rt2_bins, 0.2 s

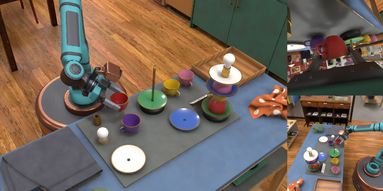R 613 -23 102, 55 66 -50, -77 64 0, 79. Camera 1503 -449 1022, -63 39 -67, 50 87 3

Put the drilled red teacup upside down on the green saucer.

0 122 124 132 118 149 129 95
